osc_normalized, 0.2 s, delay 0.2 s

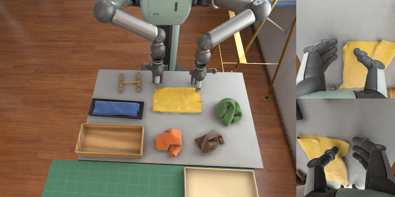R 481 -37 813, 25 -1 -97, -97 0 -25, 34, tips 0 -27 145, 23 25 147, 0 25 147, -23 25 147. L 491 196 809, 10 1 -100, 100 0 10, 39, tips 0 29 145, 23 -28 147, 0 -28 147, -23 -28 147. Base. Camera 1269 -16 1870, -54 -6 -84, -5 100 -4

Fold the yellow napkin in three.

[0.001, 0.000, -0.009, 0.000, 0.011, -0.001, 0.49, 0.000, -0.006, 0.003, 0.000, 0.000, 0.000, 0.000, 0.000, 0.000, 0.000, 0.000, 0.000, 0.001, 0.001, -0.008, 0.005, 0.011, 0.001, 0.38, 0.000, 0.000, 0.000, 0.000, 0.000, 0.000, 0.000, 0.000, 0.000, 0.000, 0.000, 0.000, 0.000, 0.000, 0.000]
